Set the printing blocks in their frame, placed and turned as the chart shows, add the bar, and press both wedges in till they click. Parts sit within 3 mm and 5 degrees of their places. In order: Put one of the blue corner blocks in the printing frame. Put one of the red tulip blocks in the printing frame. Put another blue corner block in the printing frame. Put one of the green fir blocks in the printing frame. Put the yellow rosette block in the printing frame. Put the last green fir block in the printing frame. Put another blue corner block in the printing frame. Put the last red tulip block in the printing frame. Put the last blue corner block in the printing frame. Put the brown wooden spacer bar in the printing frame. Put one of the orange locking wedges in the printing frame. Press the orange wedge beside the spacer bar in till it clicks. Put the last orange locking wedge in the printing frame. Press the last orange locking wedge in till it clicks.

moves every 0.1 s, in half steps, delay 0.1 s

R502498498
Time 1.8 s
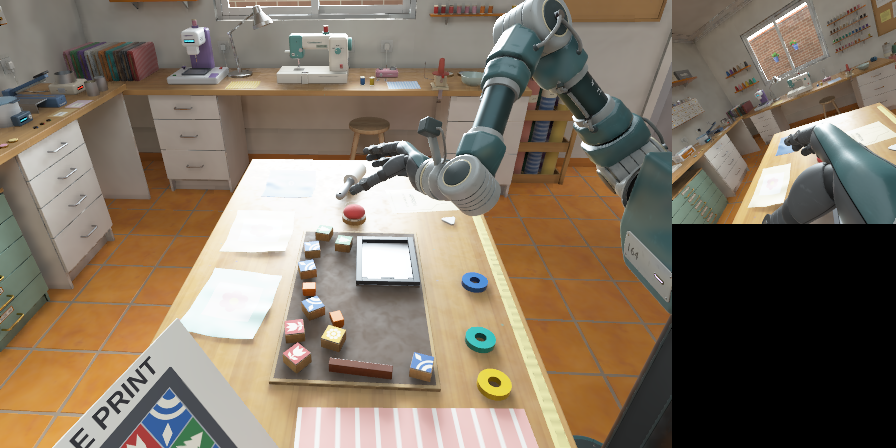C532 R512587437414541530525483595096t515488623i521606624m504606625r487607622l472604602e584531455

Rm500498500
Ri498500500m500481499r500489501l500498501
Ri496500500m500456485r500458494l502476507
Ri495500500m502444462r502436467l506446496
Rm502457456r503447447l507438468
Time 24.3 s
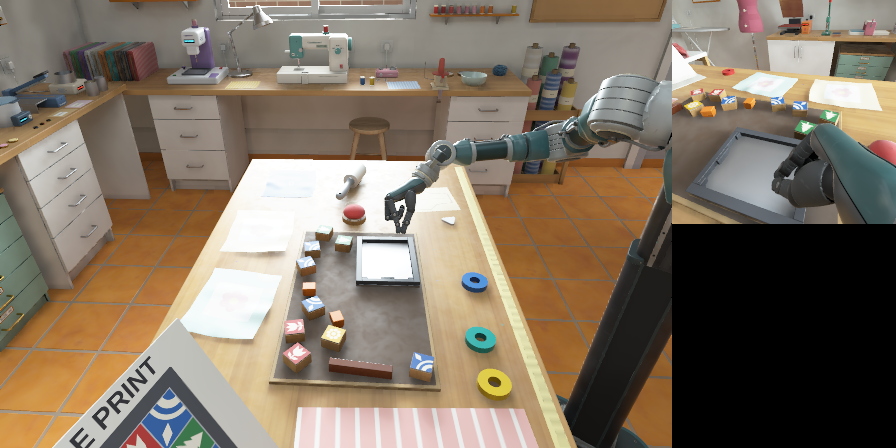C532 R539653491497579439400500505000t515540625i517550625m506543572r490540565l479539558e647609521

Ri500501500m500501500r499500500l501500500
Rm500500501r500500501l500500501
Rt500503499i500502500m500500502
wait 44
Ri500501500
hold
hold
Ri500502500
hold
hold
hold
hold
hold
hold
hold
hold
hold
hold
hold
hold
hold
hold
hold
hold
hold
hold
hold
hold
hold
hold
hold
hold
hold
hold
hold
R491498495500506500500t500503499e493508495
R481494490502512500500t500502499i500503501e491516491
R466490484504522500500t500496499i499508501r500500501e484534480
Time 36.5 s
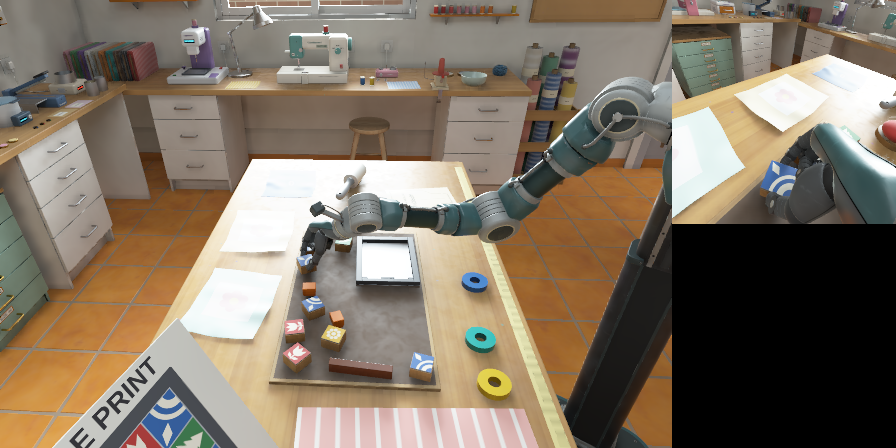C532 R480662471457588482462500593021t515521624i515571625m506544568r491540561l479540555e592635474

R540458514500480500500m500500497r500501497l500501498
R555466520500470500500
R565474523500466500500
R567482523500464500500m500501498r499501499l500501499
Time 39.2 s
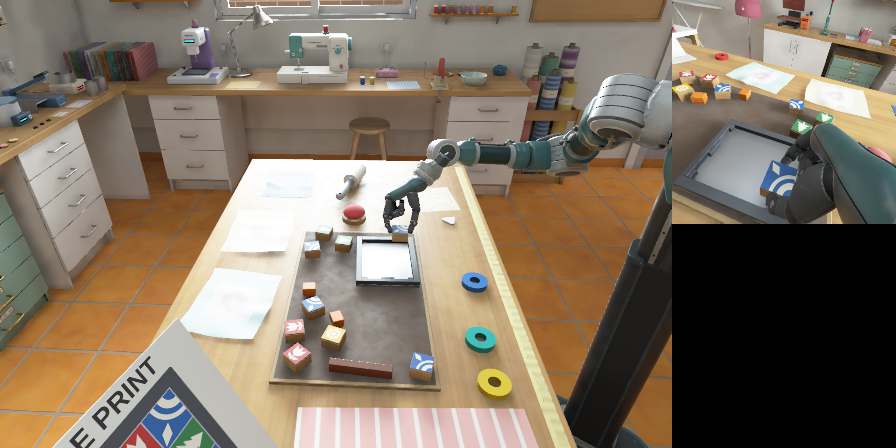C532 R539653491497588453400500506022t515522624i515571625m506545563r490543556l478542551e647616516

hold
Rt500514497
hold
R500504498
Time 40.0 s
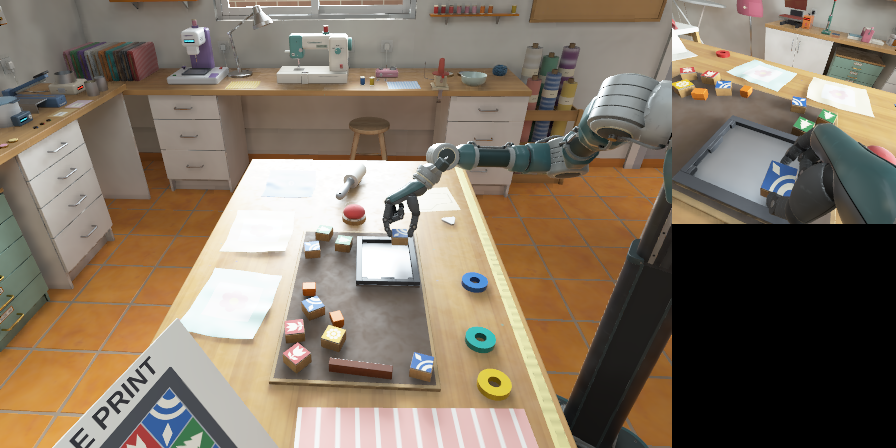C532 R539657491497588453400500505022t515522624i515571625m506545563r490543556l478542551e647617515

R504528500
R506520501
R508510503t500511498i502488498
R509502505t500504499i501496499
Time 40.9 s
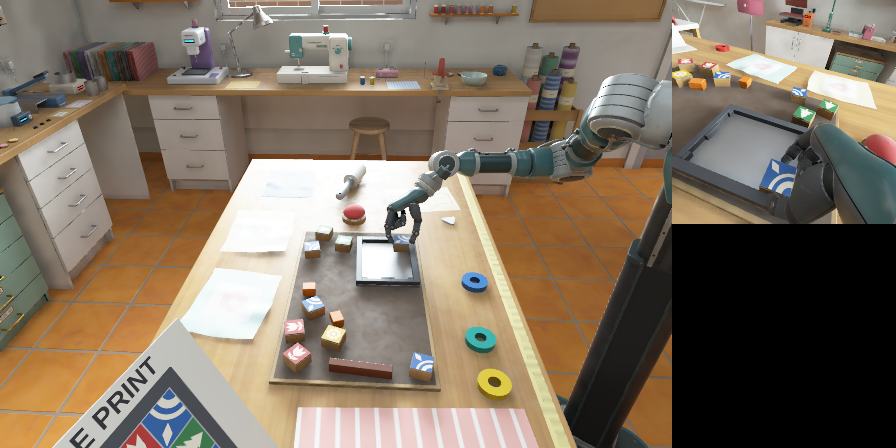C532 R541662492497588453400499504025t515520624i515575625m506545563r490543556l478542551e649618514

Ri500502500
hold
R500490496m500500501
R497480492t500499500i500501500m500499505r500498503l500500503
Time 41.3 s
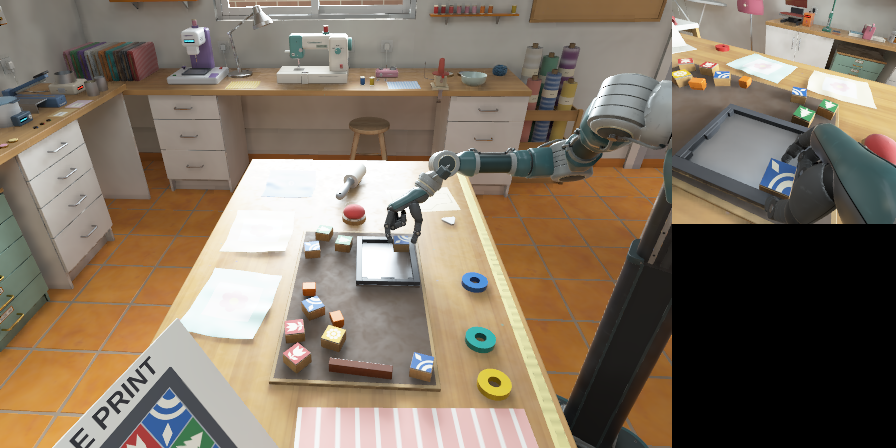C532 R541662492498588453400500504029t515517624i515577625m506545563r490543556l478542551e649618514

R485468473500506500500m500499506r500498506l501498505
R471462453500512500500t500498500i500502500m500500506r500499505l501498506
R456464428498516500500m500500506r500500503l500499503
R446470413498518500500m500499505r500500502l500500502
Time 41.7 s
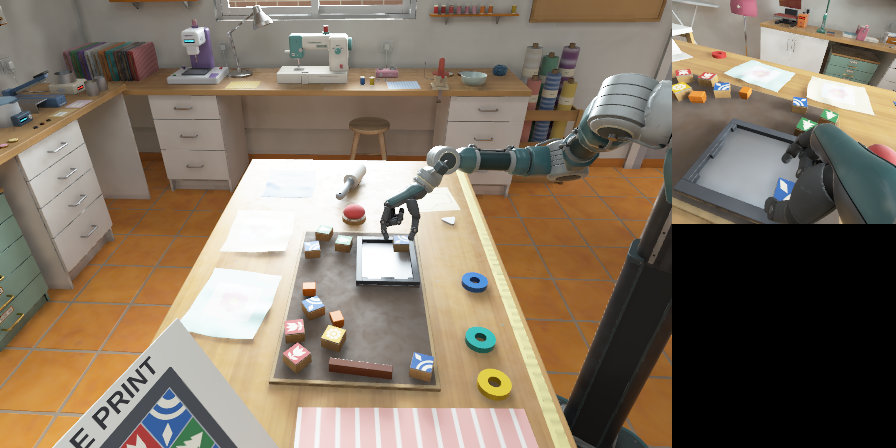C532 R538656488496588453400500509030t514516624i515578625m506544568r490541561l479540556e647618514

R441478406498522500500m500499504r500500502l500500502
R441482404498522500500r500500502
R441488404498522500500r500500502
R441492404498522500500r500500502l500499501
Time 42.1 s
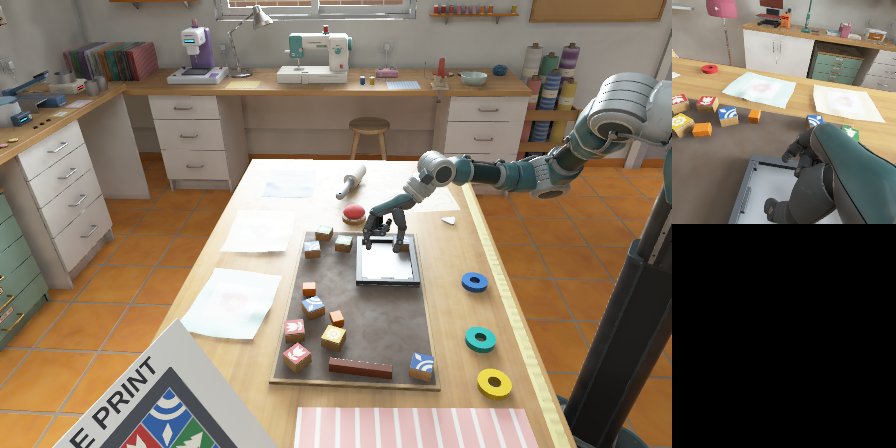C532 R524651467488587453403500525031t514515624i515579625m506544574r490541564l478540558e634627508

R441496404498524502500
R441498404498524502500
R441500406498524500500r500500501
R439500406498522500500
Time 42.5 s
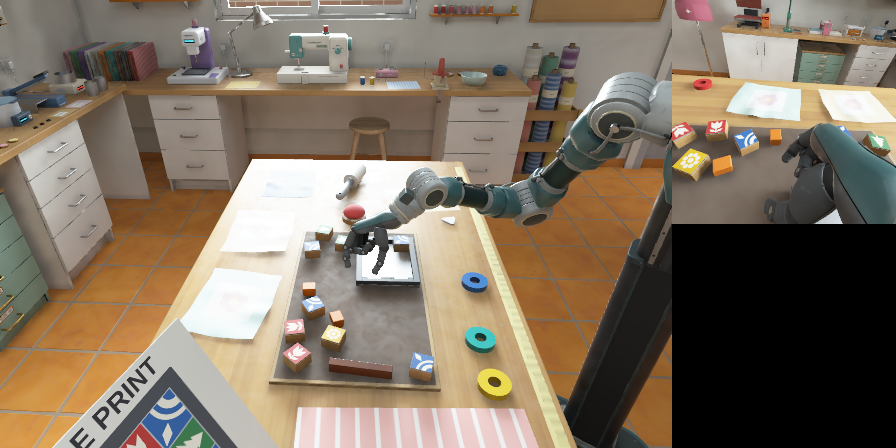C532 R513651449480586454408500539031t514515624i515579625m506544574r490541565l478539559e618637492

R439500406498522502500
R441500406498522502500
R443504406498524502500
R443508406498524502500e443496400
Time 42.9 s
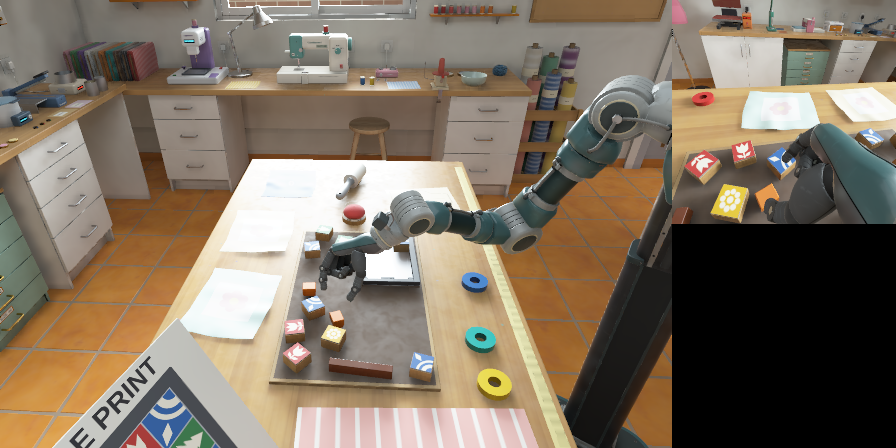C532 R498651427471585456417500555031t514515624i515579625m506544574r490541566l478539559e604641471

R446512407498522502500e447488403
R446512413498520502500e451482407
R458508430498516502500e461480422
R472506451498512502500e474482445
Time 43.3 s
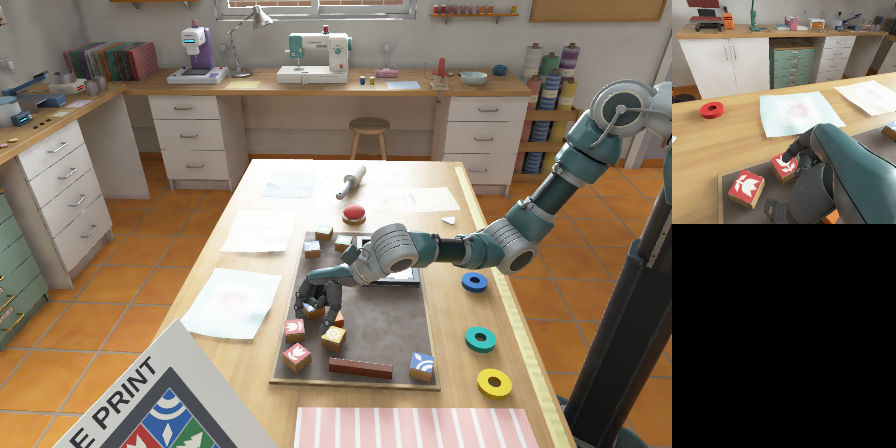C532 R486654410465585460425500567031t514515624i515579625m506544574r490541566l478539559e593639450

R489502475e487490471
Re493496491
R502498502
R502500502500502500500
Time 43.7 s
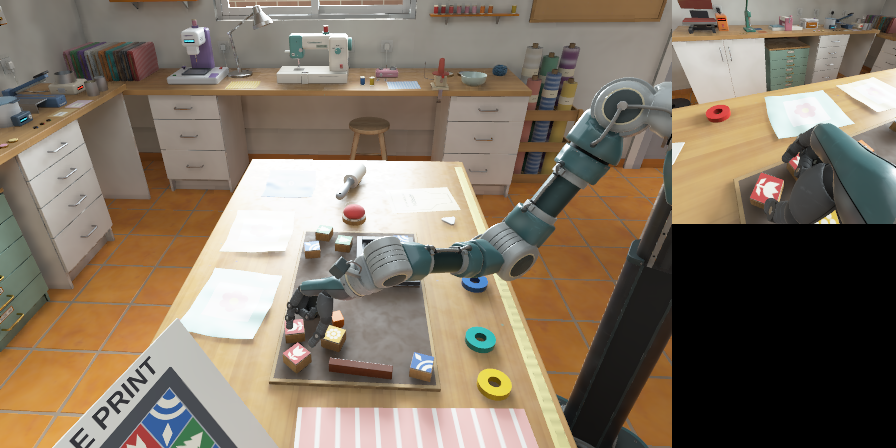C532 R482655403462584461429500570031t514515624i515579625m506544574r490541566l478539559e589637443

hold
R504498500500500500500
R504498500
R502504498
R499512492
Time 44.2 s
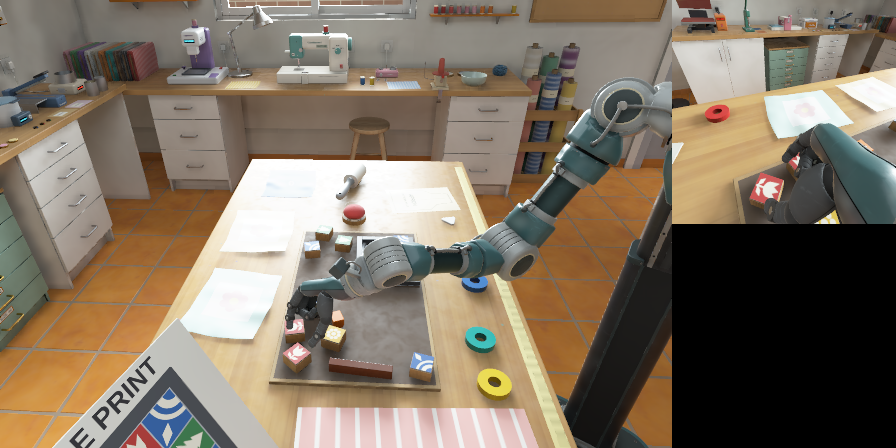C532 R482655403462584462429500571031t514515624i515579625m506544574r490541566l478539559e589637443

R496522486
R494530483
R494532485500498502500
R497528490t500502500i500498500
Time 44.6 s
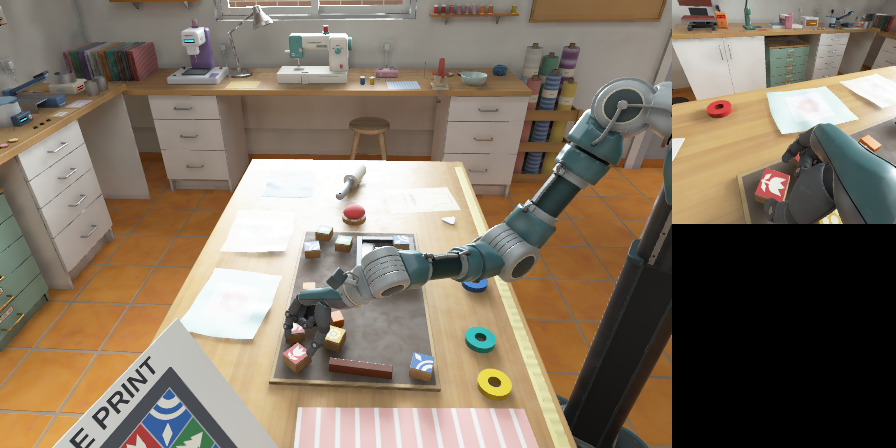C532 R481659401462584462429500571031t514515624i515579625m506544574r490541566l478539559e589637441

R502520496t500505500i500495500
R504512500
Rt500504500i500495500
R502500502t500504500i500495500
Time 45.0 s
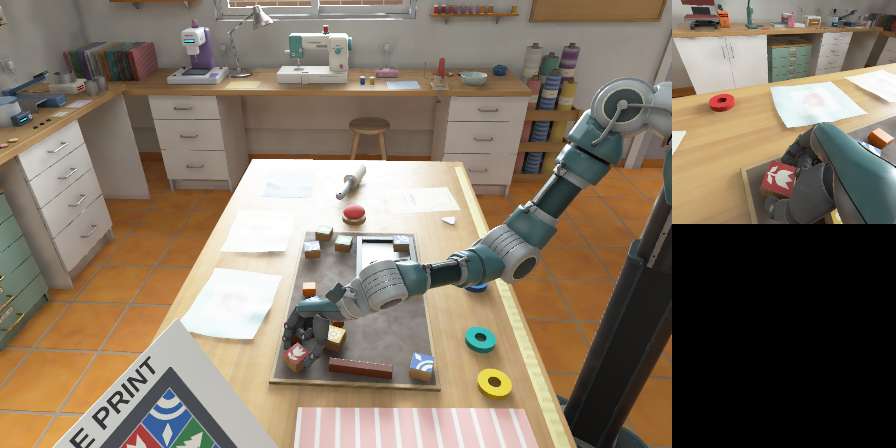C532 R480664399462584461429500570026t515518624i515575625m506544574r490541566l478539559e590637440

Ri500495500
R502498500t501500500i500499500
Rt501504499i501495499l501500500
Rt501510498i501489498m500500497r500500497l501500498
R504498502t501514497i502485496
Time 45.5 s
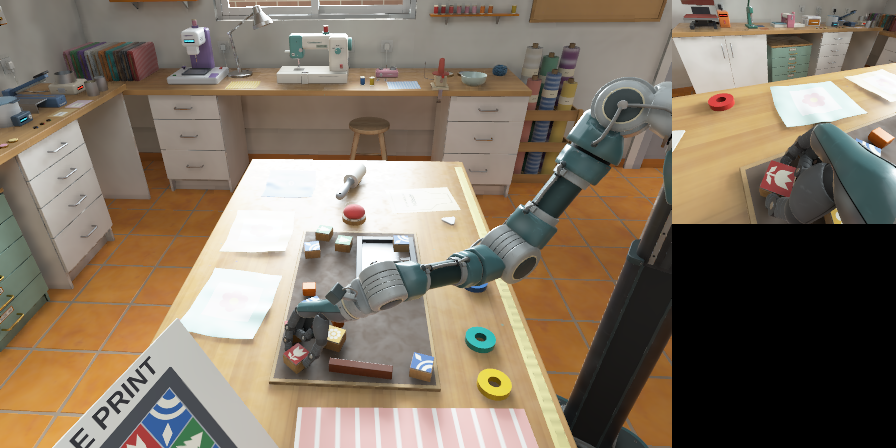C532 R480665399462584461429500570023t515520624i515573626m506544574r490541566l478539559e590637440

Ri502486497m500500497r500500497l501500497
Rt501515497i502486497m500500497r500500497
R504496502m500500497r500500497l501500498
Rm500500497r500500497l500500498
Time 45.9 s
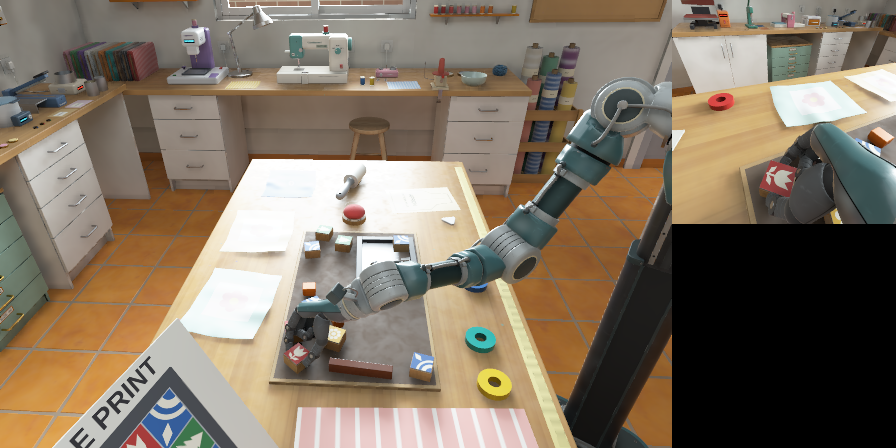C532 R480665399462584461429500570021t515521624i516571625m506544570r490541563l479539556e590637440

Rm500500497r500500497l500500498
R502494500
R502484500m500500497r500501497l500501498
R504470504
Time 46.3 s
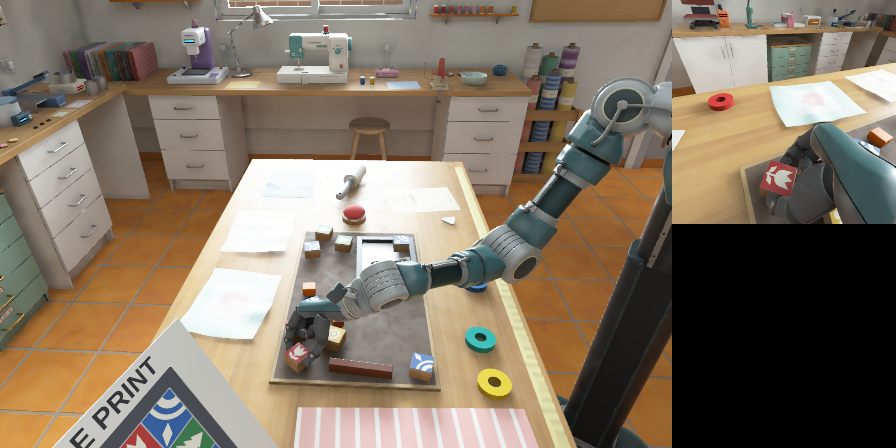C532 R481664399462584461429500570021t515521624i515571625m506544566r490540559l479539554e590637441

R507458509
R515454525500494500500m500501498r499501498l500501499
R526458549500488500500e508508555
R536466572500484500500e519514580
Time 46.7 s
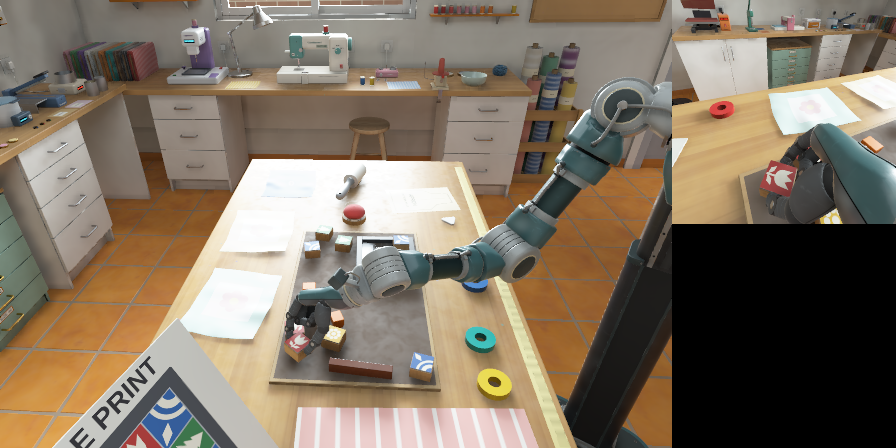C532 R482657402462584461428500569021t515521624i515571625m506544564r490541557l479540552e590637442

R542474588500480500500e528514593
R544480592500478500500e535510599
R547484593500478500500e537502601
R547488593500478500500e543496600
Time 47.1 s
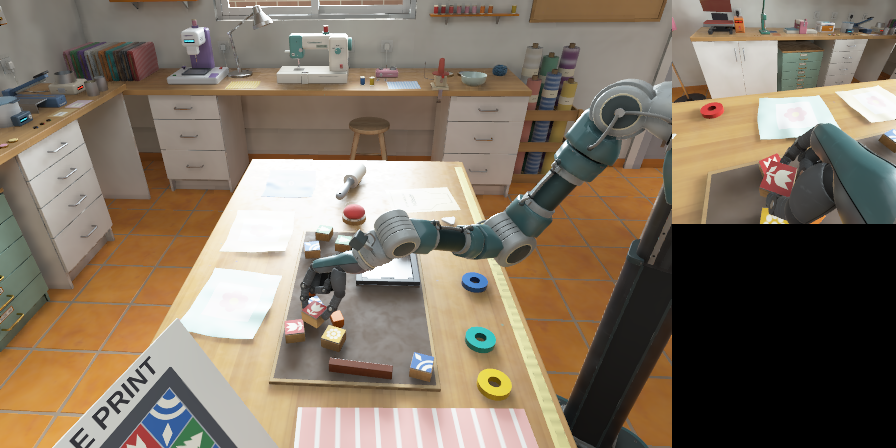C532 R490652419468584456419500559022t515521624i515571625m506545563r490542556l478541552e596640461

R547494593500478500500e547490599
R547498595500478500500e549484597
R547498595498478500500e553478593
R547498595498480500500e554472589
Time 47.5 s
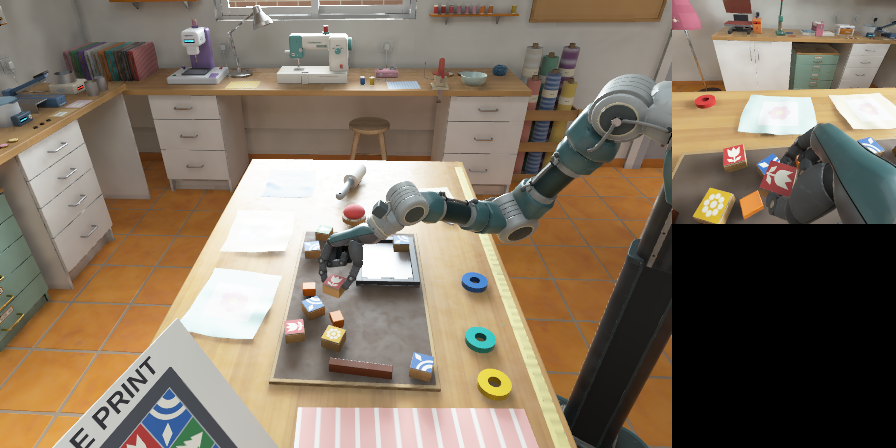C532 R498650436474584452412500547022t515521624i515571625m506545563r490542556l478541552e606639482

R547498595500480500500
R547500595500478500500
R545500594500478500500
R545504594500478500500
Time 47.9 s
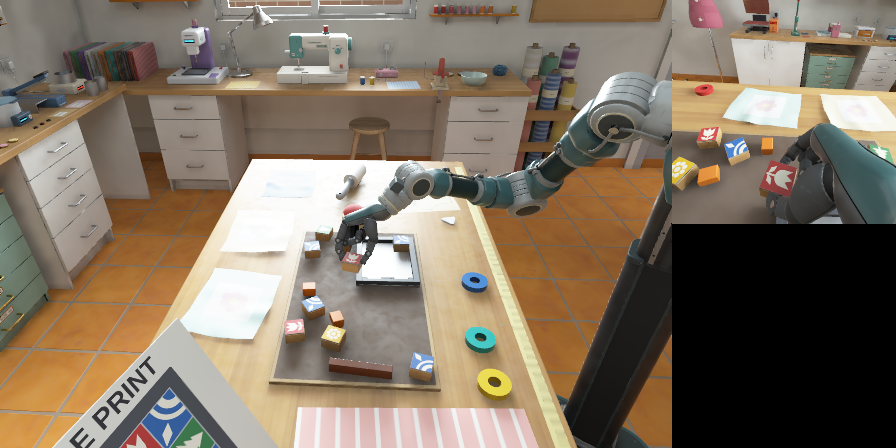C532 R508650456482584449406500533022t515521624i515571625m506545563r490542556l478541552e618632500

R547508593500478500500
R547510593500480500500
R544510590500480500500
R537510576500482500500
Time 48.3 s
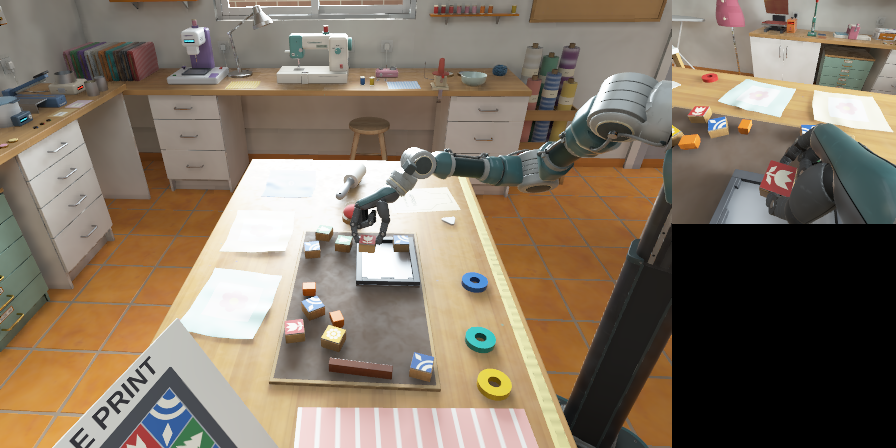C532 R519651479491584446401500516022t515521624i515571625m506545563r490542556l478541552e629623512

R528508555500486500500
R518504532500492500500
R507502511
hold
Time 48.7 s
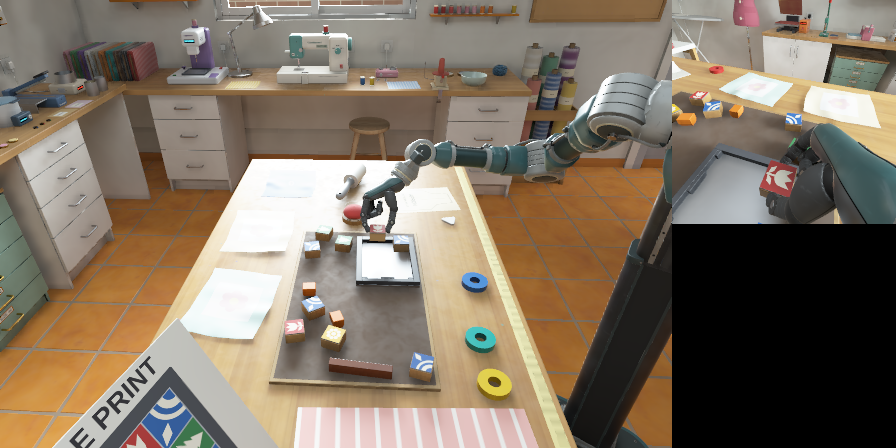C532 R525653491496584445400499506022t515521624i515571625m506545563r490542556l478541552e633619515

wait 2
R502498498
hold
R500504496500498500500
R497512494
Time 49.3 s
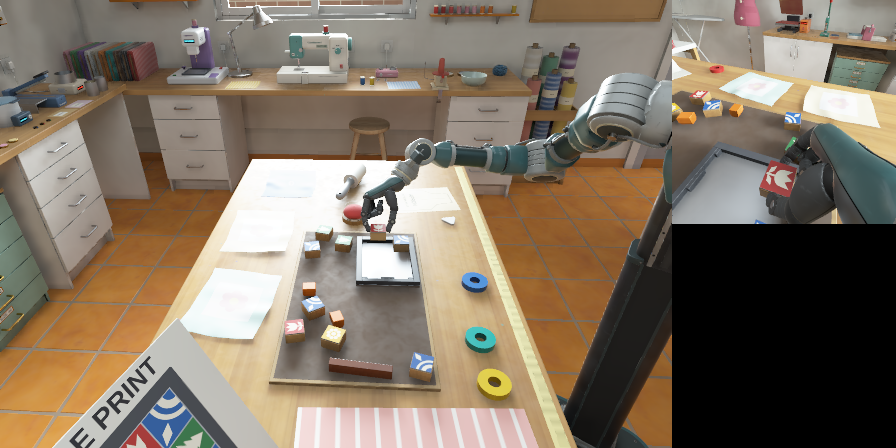C532 R525653492497584445400500506022t515521624i515571625m506545563r490542556l478541552e633619515

R495522494
R498528496
R500532496
R500530498
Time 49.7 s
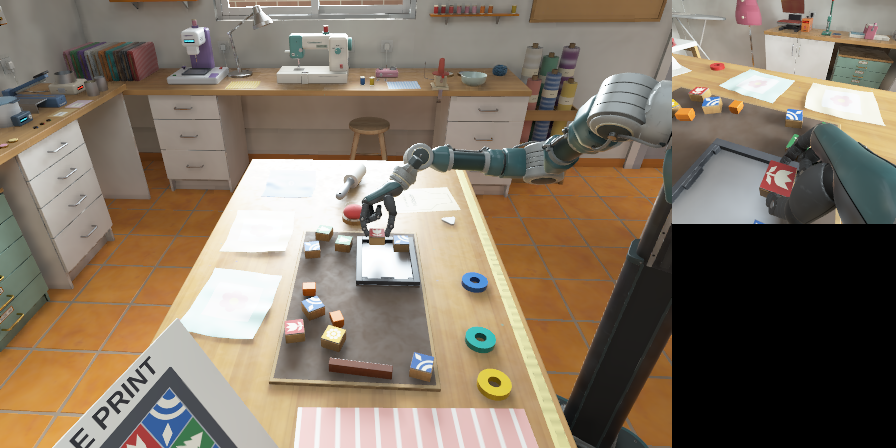C532 R525657492497584445400500505022t515521624i515571625m506545563r490542556l478541552e632620514

R500522502
R500512504t501511498i501489498r500501500l500501499
R502504504t500504499i500496499l500501500
R502500504t500499500i500501500r500499500l500500501
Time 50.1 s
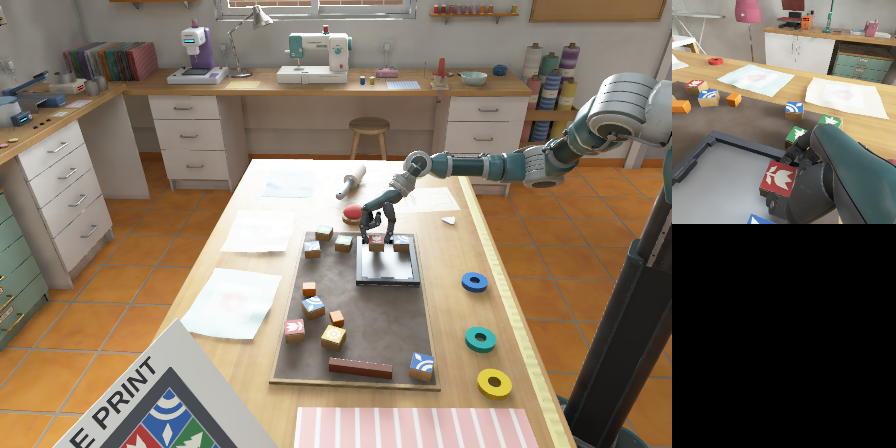C532 R525662492497584445400500505022t515521624i515571625m506545563r490542556l478541552e632622513

Rt500499500i500501500r500499500l500499501
R500500500t500498500i500502500
Rt500498500i500502500
R500498498500500498500t500497500i500503500
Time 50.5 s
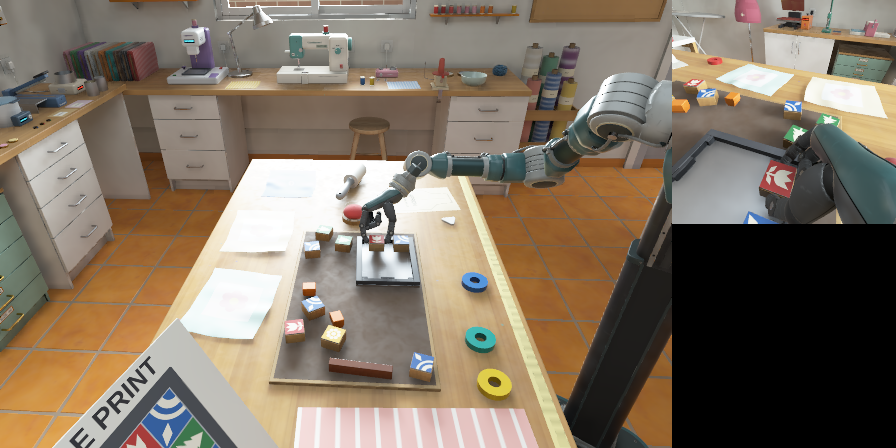C532 R525662493497584445400500505025t515519624i515573625m506545563r490541556l478541552e632622513

R500496496501500494500i500503500m500500501
R500496496500500486500m500499505r500499502l501498502
R497494494499500476500m500500506r500499506l501498503
R495492492498500468500i500501500m500500506r500499505l501498504
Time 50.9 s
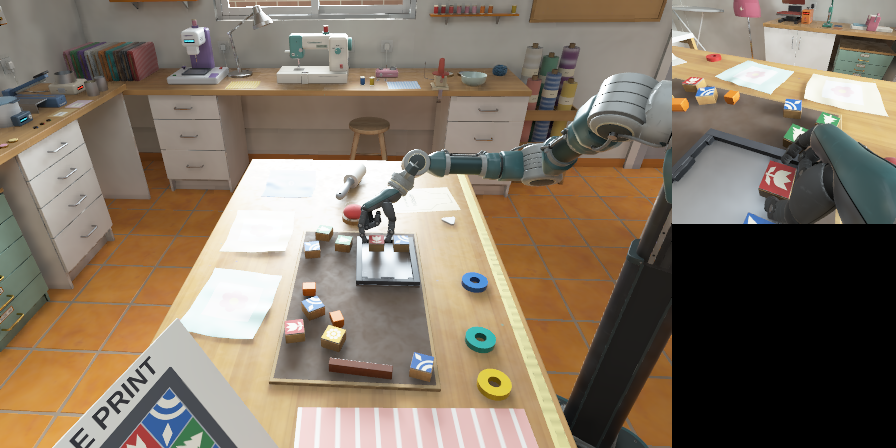C532 R525662493501584445400505505029t515517624i515576625m506544564r490541557l478541552e630620514

R497492492499500470500m500500506l501500505
R501494494499500476500m500499505r500500502l500501503
R513496494500500484500r500500502l500501503
R526498495m500500502r500500502l500500502
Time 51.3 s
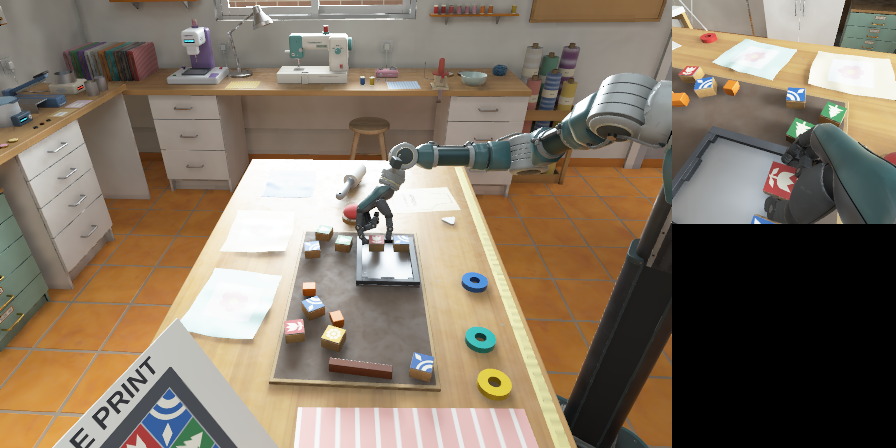C532 R525661492518581444403525505029t515517624i515577625m506544572r490540562l479539558e622615518

R530498497r500500502
R528498497r500500502
R520498498r500500502
R510500497
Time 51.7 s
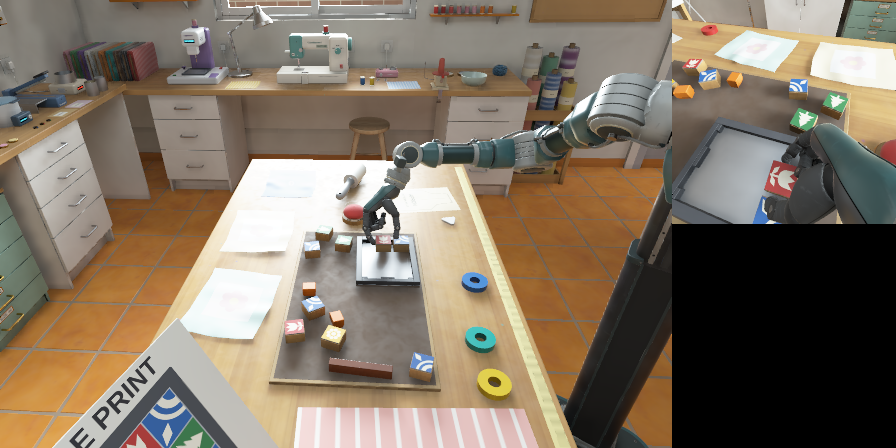C532 R530660492521581444404528505029t515516624i515577625m506544574r490540565l478539559e626614519

R504500498
hold
hold
hold
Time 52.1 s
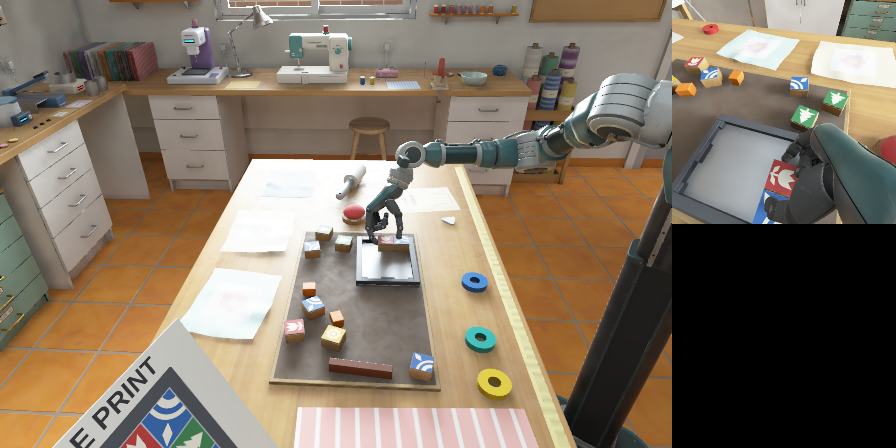C532 R531661492521581444404528505030t515516624i515578625m506544574r490540566l478539560e628614519

hold
R502500496i500499500
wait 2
R500500496
hold
Ri500498500
R498498498
R494496499
R487488493500498500500
R480478484502496502500t500499500i500502500
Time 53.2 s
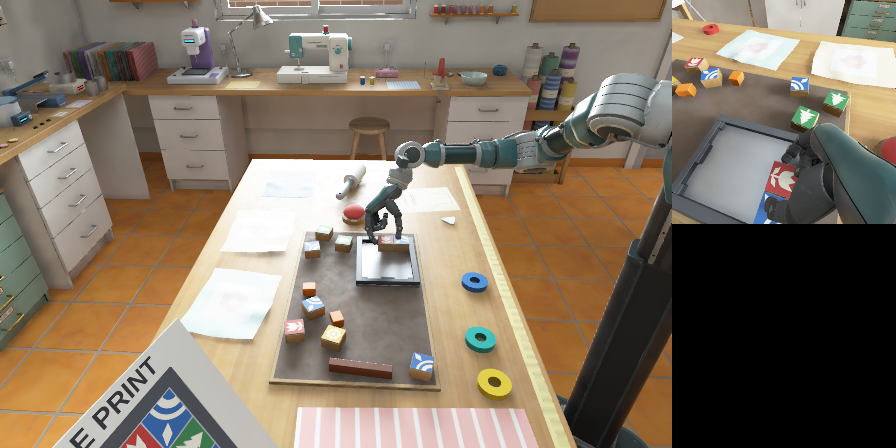C532 R531660492521581444404528505029t515516624i515577625m506544574r490540566l478539560e627614519

R466468464505490506500
R453462441507482507500t500498500
R439464424507478511500i500501500
R434472417509476513500
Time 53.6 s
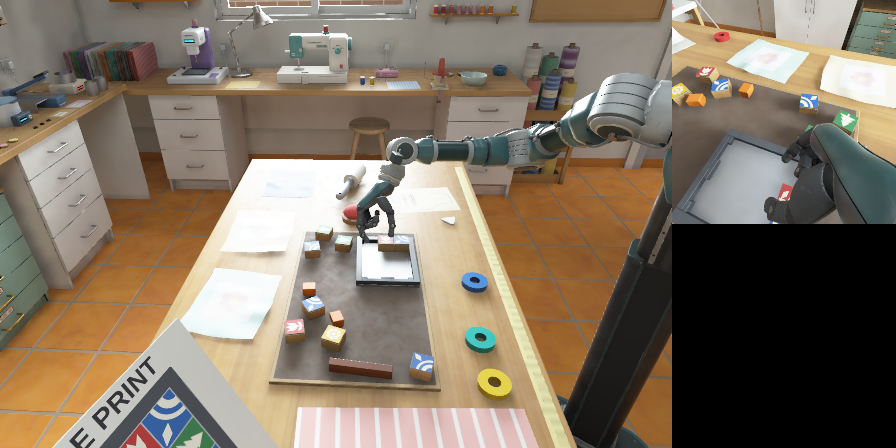C532 R524655485522583448403525498030t515516624i515578625m506544574r490540566l478539560e619613519

R432484415509476513500
R432490415508476513500
R432494415508476515500
R432496415508476515500
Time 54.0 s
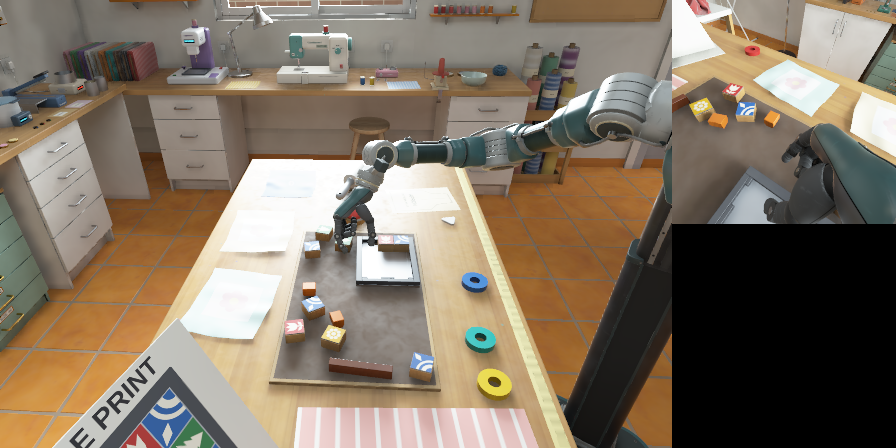C532 R509651468523587457403517482032t515515624i515579625m506544574r490540566l478539560e601611515

R432500415506476515500e415480459
R432504415506478515500
R434508417506478515500
R439512422504480516500
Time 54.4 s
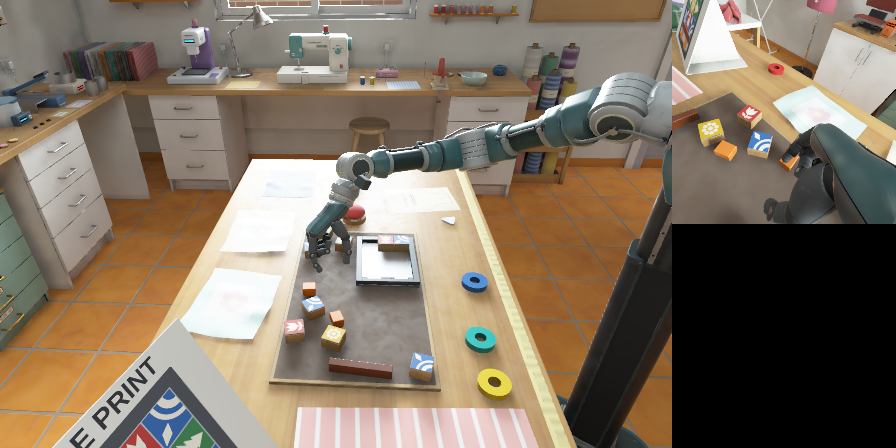C532 R496652453521591464406509467032t515515624i515579625m506544574r490540566l478539560e584607506

R453512439502484514500
R469508459501490510500
R486504479501494506500
R497500492
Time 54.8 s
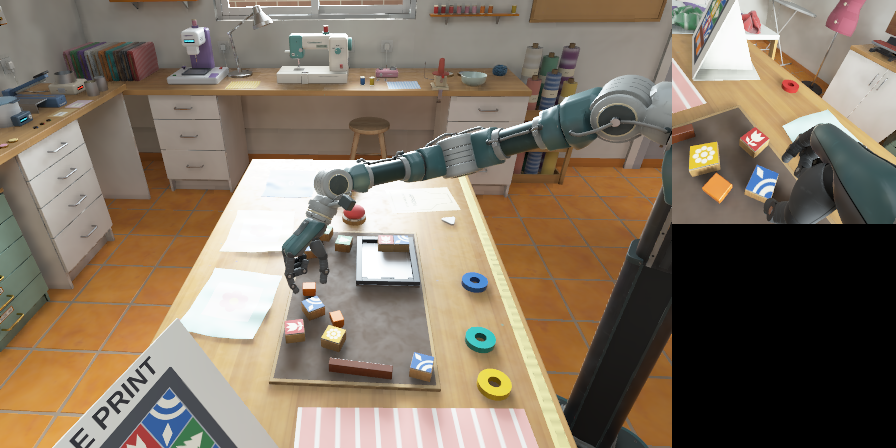C532 R483654438517594470411502454032t515515624i515579625m506544574r490540566l478539560e573606495

hold
hold
hold
hold
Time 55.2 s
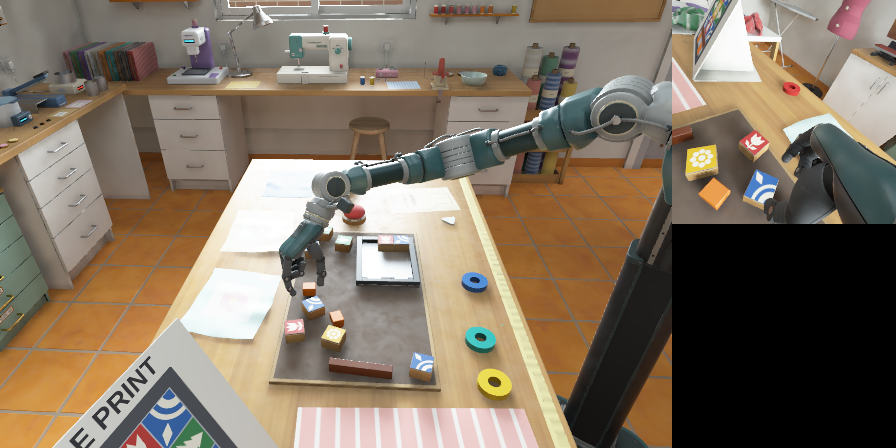C532 R482655437516594470412501453032t515515624i515579625m506544574r490540566l478539560e572606494

R506498501
hold
hold
hold
R508504497
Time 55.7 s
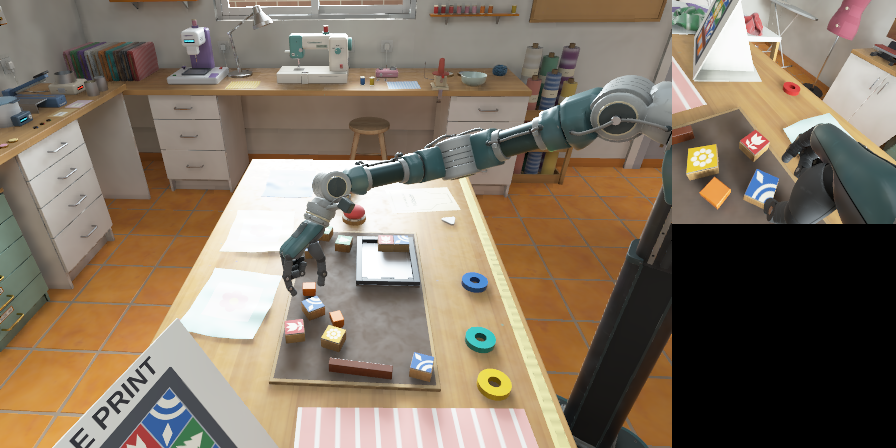C532 R483655437516594470412500453032t515515624i515579625m506544574r490540566l478539560e572606494

R511512495
R515524490
R517532488
R515532490498500500500
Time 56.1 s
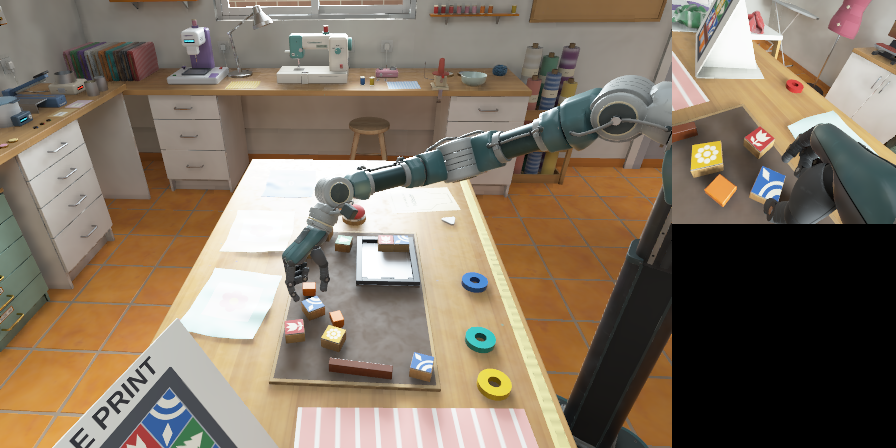C532 R485659435516594470412501453032t515515624i515579625m506544574r490540566l478539560e573608494

R509526493t500503500i500497500
R506518497t500505500i500495500
R504512500i500495500
R504504500t500504500i500495500
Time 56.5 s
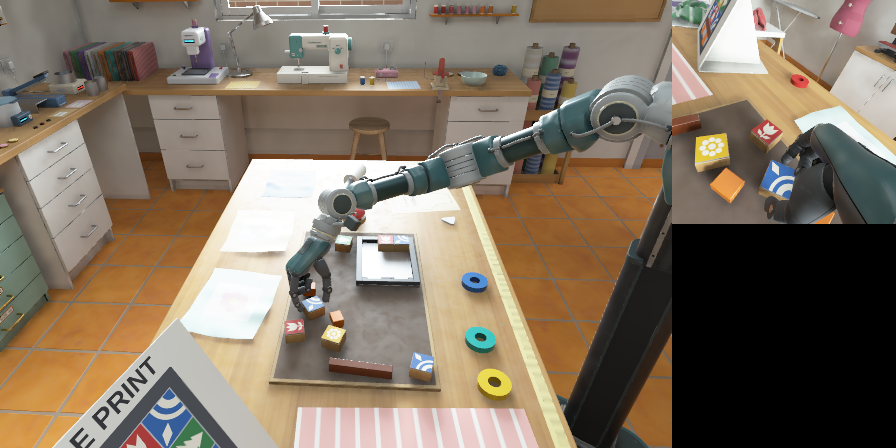C532 R486664434516594469412500453027t515518624i515575625m506544574r490540566l478539560e574611493

Rt500504500i500495500
Ri500495500
Rt500501500i500498500
Rt501506499i501493498m500500499r500500499l501500499
Rt501512498i502487497m500500497r500500497l501500497
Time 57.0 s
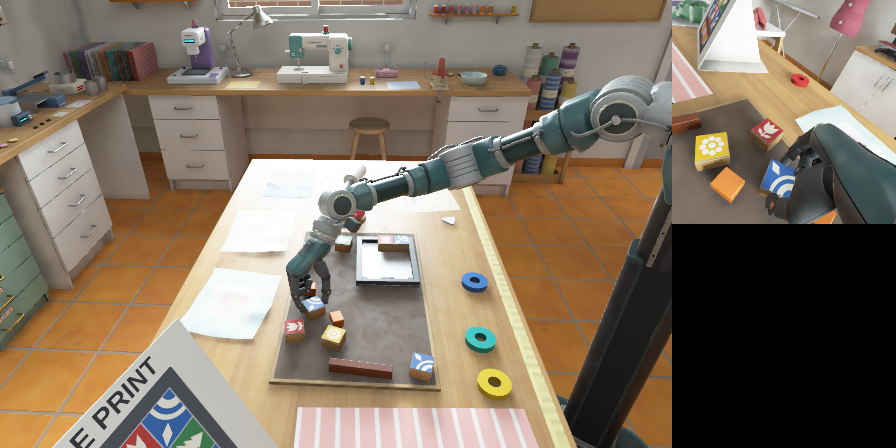C532 R486665434516594469412500453023t515520624i515572626m507544574r490540566l478539560e575611492

Rt501514498i502486497
R504496502t501515497i502486497m500500497r500500497
Rm500500497r500500497l501500497
Ri501486497m500500497
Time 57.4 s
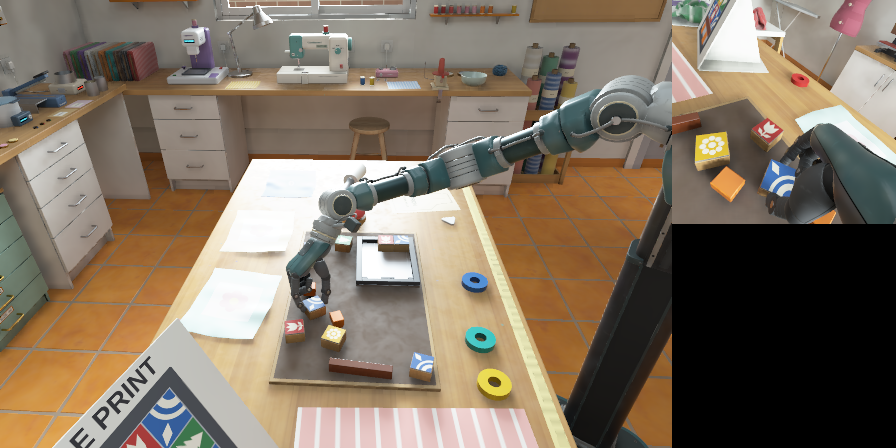C532 R486665434516594469412500453022t515521624i516571625m507544571r490540563l479539557e575611492

Rm500500497r500500497
Rm500500497r500501497l500500498
R502492500
R502482500m500500497r500501498l500501498
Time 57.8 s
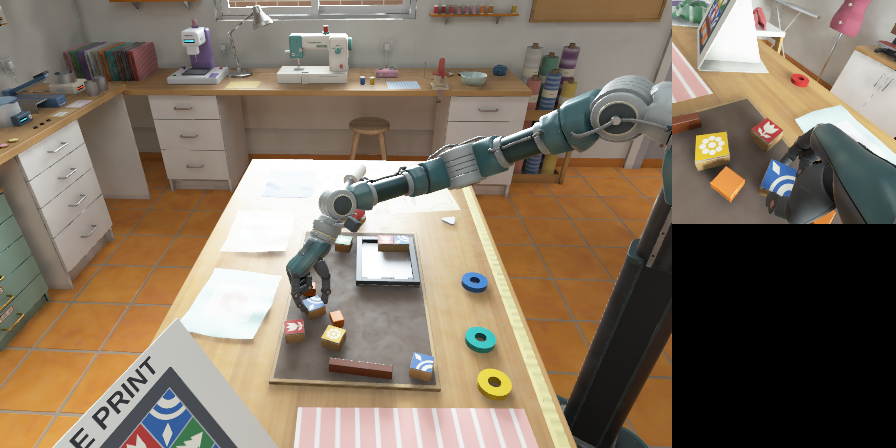C532 R486664434516594469412500453021t515521624i515571625m507544567r490540560l479539554e575611493

R504468504500498502500
R509456509500496500500m500500497r500501498
R517450522500488500500
R527454541500478500500m500501498l500501499
